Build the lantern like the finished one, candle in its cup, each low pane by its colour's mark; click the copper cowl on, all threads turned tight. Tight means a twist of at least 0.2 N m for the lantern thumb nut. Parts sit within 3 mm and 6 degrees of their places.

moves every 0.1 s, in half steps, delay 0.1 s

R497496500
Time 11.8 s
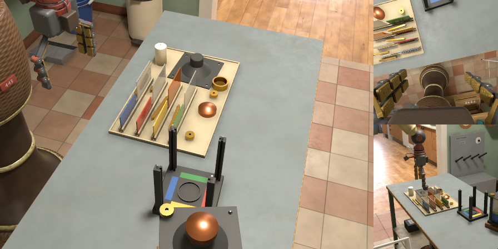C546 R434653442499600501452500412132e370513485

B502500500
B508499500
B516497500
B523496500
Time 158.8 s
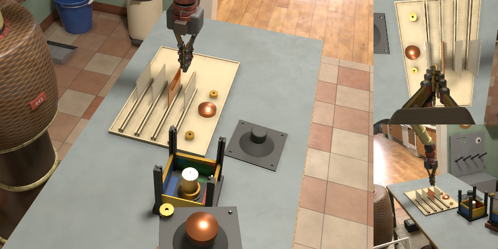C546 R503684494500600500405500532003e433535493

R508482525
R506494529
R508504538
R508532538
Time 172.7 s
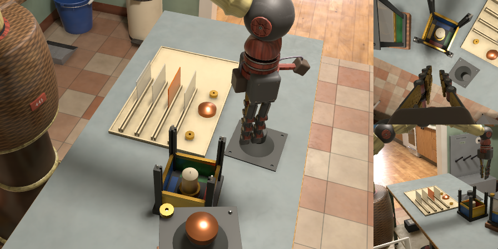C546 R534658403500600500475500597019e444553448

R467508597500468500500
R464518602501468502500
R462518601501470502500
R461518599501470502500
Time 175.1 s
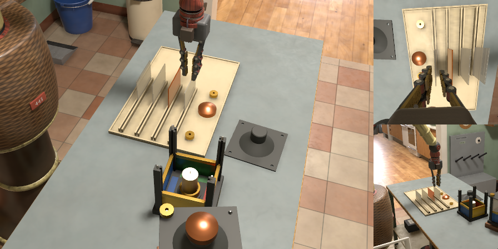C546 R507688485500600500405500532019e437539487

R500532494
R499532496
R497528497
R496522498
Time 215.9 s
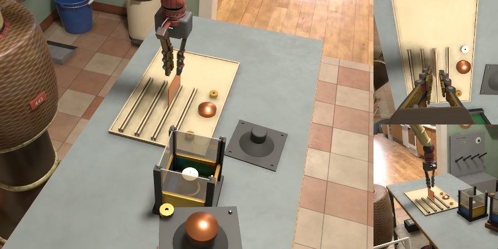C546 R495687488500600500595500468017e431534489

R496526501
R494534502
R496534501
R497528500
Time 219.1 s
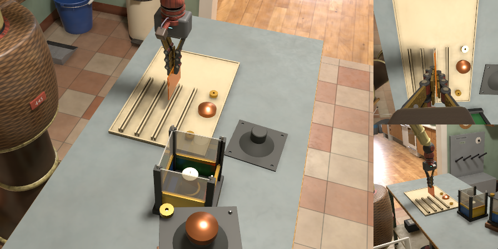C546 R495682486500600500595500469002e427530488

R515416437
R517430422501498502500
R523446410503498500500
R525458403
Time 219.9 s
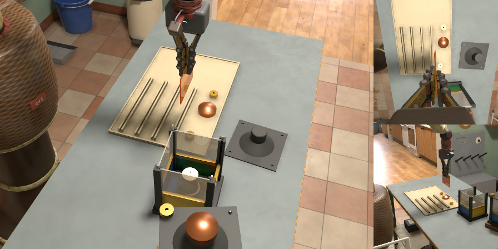C546 R504660453500600504596501471002e423526473

R525466400500498497500
R525466400502498499500
R525466400502498499500
R523468401
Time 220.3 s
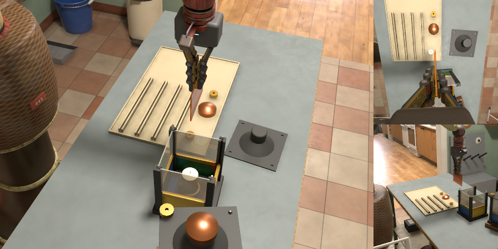C546 R511652429501600505596501472002e427530460

R523466401502500499500
R523466401502498499500
R522468405
R519476415500498497500
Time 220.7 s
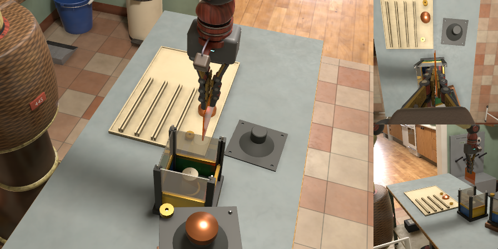C546 R517646407501600507596501473002e431537449

R514490433
R508508451502500499500
R504522473
R502526490502500499500
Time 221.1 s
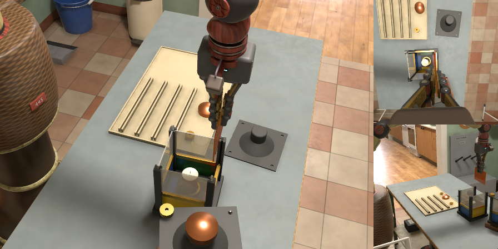C546 R520646394502600508596501474002e434544442

R499516498
hold
hold
hold
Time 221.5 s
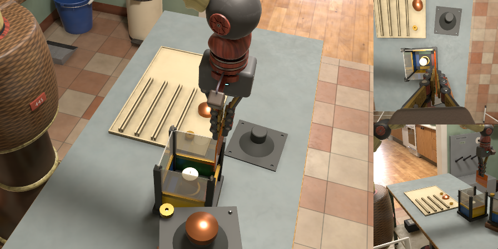C546 R521649393502600509597500474002e434545442

hold
R498498501
hold
hold
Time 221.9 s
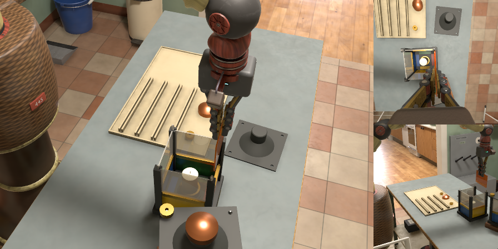C546 R521649393502600509597500474002e435546442

hold
R494502502
R493506504
R493508504
R494508502
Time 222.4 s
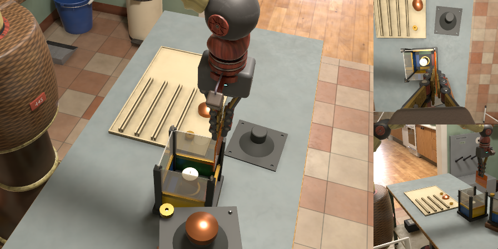C546 R520651394502600509597500474002e434545442

R496512501
R498516501
R498518501
R497516500497500500500
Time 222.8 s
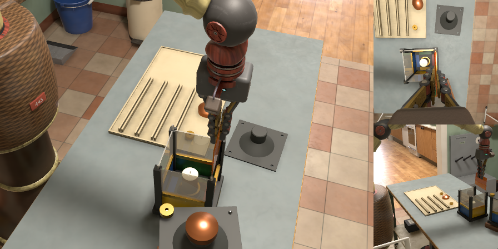C546 R520655394502600509597500474002e435547441

R496510501496500501500
R497506503493500501500
R498508507488500502500
R500512513487500503500
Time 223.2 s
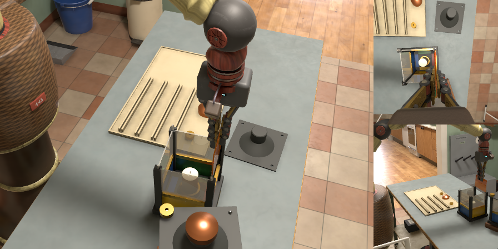C546 R520657394501600506597500474002e436547442

R499508508
hold
hold
R497496500
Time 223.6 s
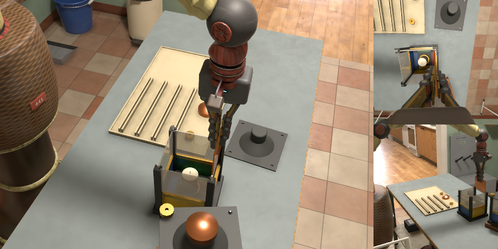C546 R520659396500600500597500474002e436547445

hold
R497506500
R497524500
R497544500
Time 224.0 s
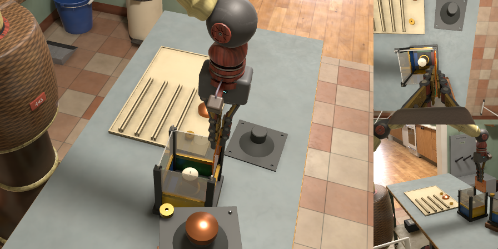C546 R520661395500600500597500474002e437548444

R497560500
R497560500
R497550500
R497532500499500498500
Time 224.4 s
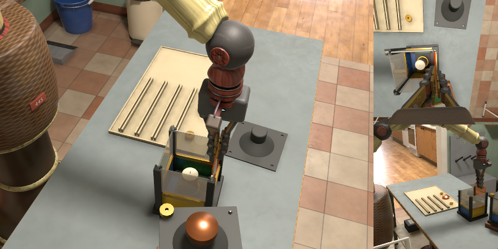C546 R520674395499600500597501474002e440554442

R496522501
R497512503500500500511
hold
hold
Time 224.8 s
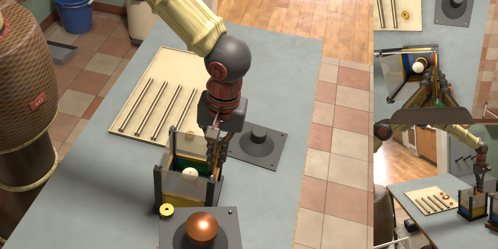C546 R520678395500600500597500474002e441556442

hold
hold
R497498500
hold
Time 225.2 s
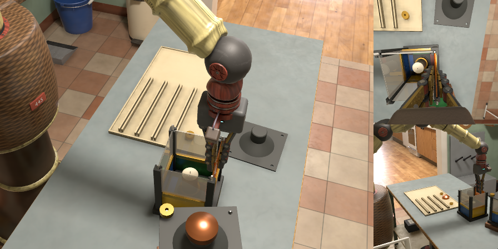C546 R520679396500600500597501474016e441556442

hold
hold
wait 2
R497480500
R497466500
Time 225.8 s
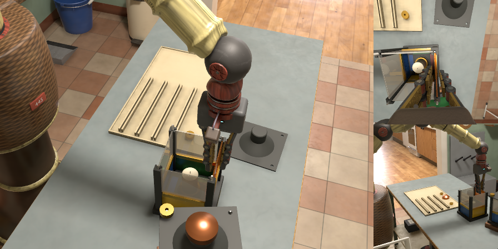C546 R520679396499600500597501474017e441555442

R497460500
R496466501
R500458506
R506446510500500500540
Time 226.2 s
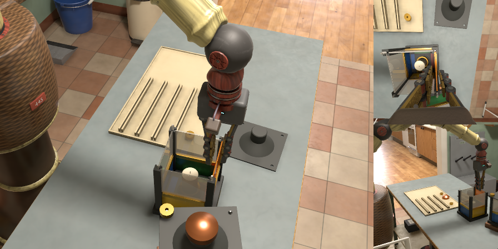C546 R520671396500600500597500474017e439551444

R516442525500502500540
R526450543500502500540
R540474563500502500540
R552496579500504500538
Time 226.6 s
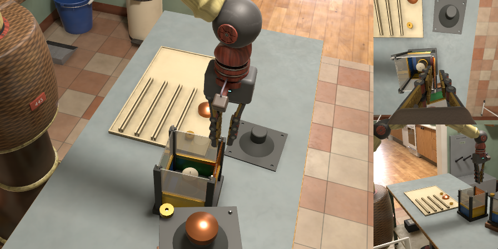C546 R525661402500600500596500473023e440548449

R558514587500506500500
R558520587
R557526585502504499500
R555532582502504499500
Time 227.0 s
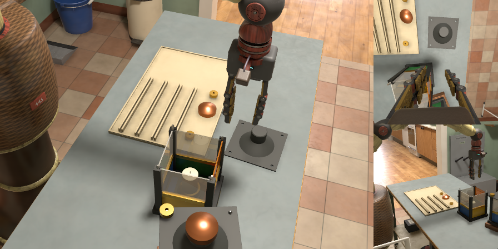C546 R537663419499600499595500470052e446552455

R549544576502504499500
R546558569502504499500
R538576557
R529586543500502497500
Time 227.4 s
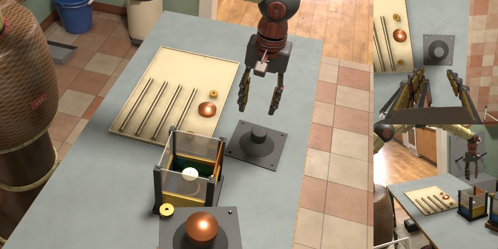C546 R550676437499600500594501467058e457566464

R515586527500502497500
R506576513
R501556504
R496538501
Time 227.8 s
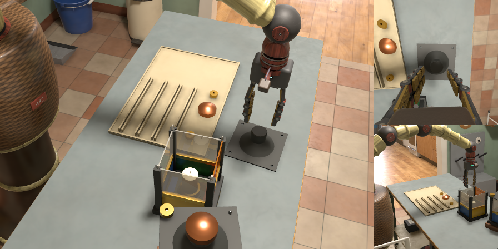C546 R554694443499600500594501466058e462578465

R497514500
hold
hold
R496496498
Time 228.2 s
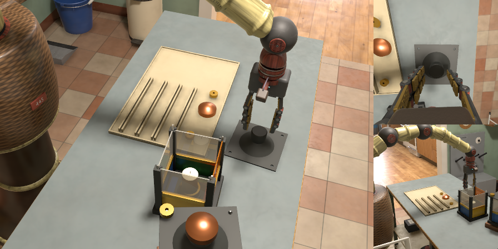C546 R554698443500600500594500466058e462579465

hold
hold
hold
R496494498
hold
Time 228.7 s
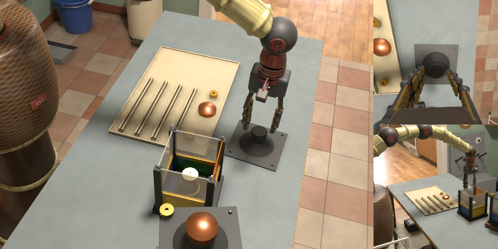C546 R554698443500600500594500466058e462579465

hold
hold
R497508500
R497520500
R497528500
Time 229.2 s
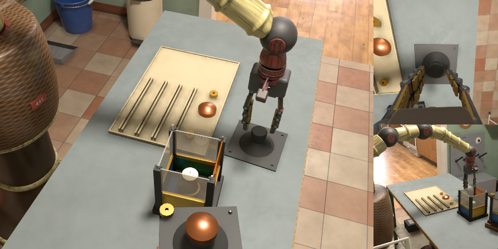C546 R554699443500600500594500466058e463581465

R498526501
R496526501
R497520500
R496508498
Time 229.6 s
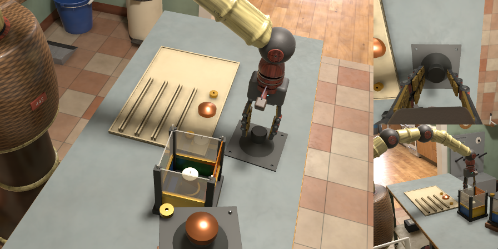C546 R554706443500600500594500466058e464585465

hold
hold
R497496500500500500472
hold
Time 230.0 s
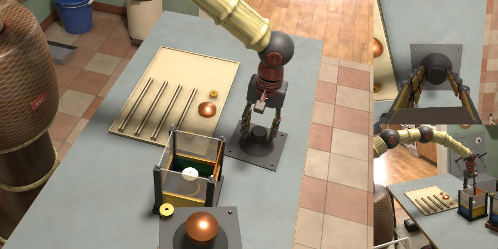C546 R554707443500600500594500466058e464586465

hold
hold
hold
hold
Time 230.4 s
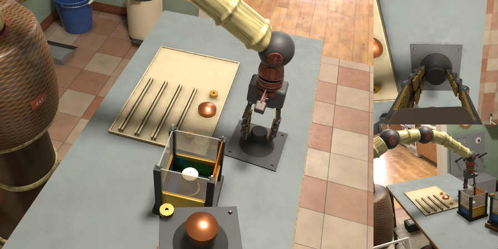C546 R554707443500600500594500466054e464586465

hold
hold
hold
hold
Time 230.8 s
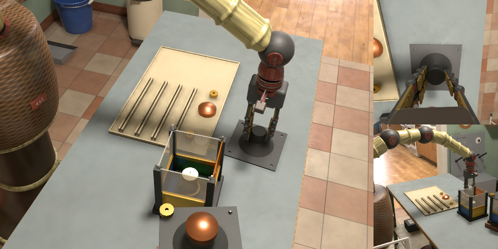C546 R554707443500600500594500466043e464586465

hold
hold
R496478501
R496458501
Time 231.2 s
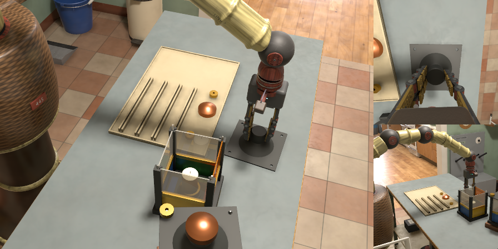C546 R554707443499600500594500466042e464585465

R499430498
R496412498
R496396498
R492390497
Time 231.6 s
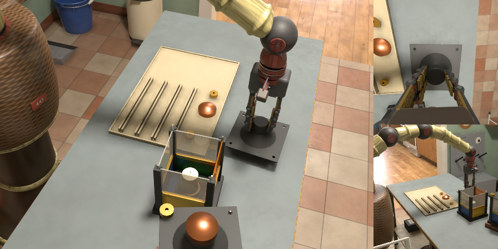C546 R554693443500600500594500466042e460574466

R484392490
R474396482500498500500
R461402473
R448410463501496502500
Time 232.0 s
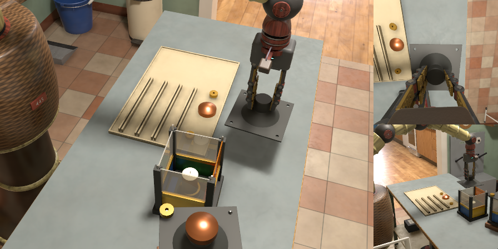C546 R552673441500600500594500467042e456562465

R436426452501494502500
R428442443500494500500
R420456440500494500500
R416466438501494502500
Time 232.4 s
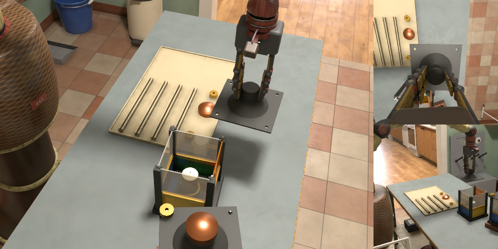C546 R539658431501600500595499470042e445547462

R417472437500492503500
R417474437498492501500
R420476440498494501500
R426480445498494501500
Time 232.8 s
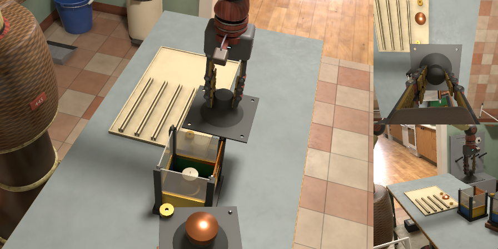C546 R519651416501600500597499476042e430535456

R441498456
R457514468501496502500
R476524481
R489524493
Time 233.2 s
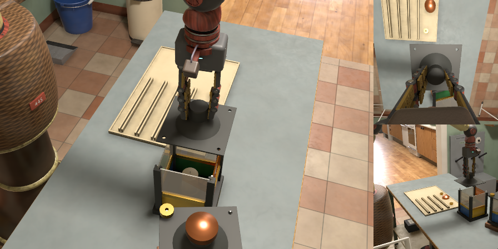C546 R508653408500600501598500479042e427534452

R494514500
hold
R497492500499500498500
hold
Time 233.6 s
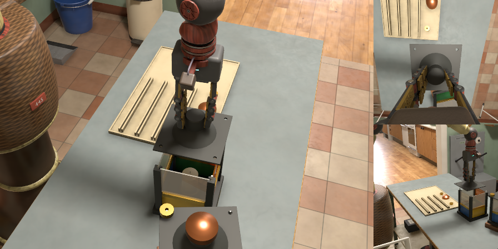C546 R508656407500600500598500479042e427534452

hold
R497496500
hold
R495498494
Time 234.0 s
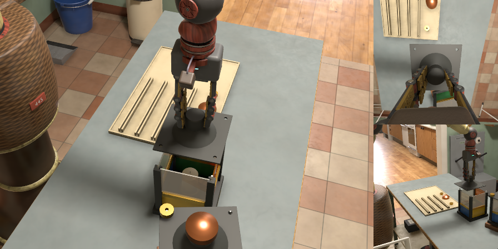C546 R508656407500600500598500479042e427534452

R493500482
R491504474
R490506467
R488508471
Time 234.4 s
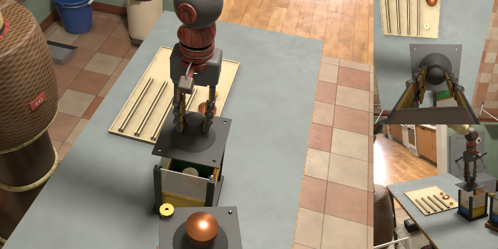C546 R507657403500600500598500479042e427536449

R492512481
R494512490
R496512495
R499506498
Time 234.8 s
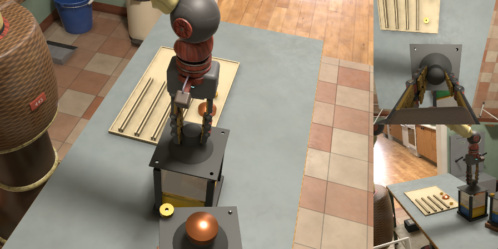C546 R506661399500600500598500479042e428537448

Re519510492
R498496501
hold
hold
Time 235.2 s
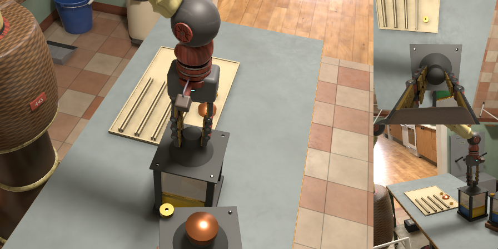C546 R506662399500600500598500479042e428538447

hold
hold
hold
R498494501
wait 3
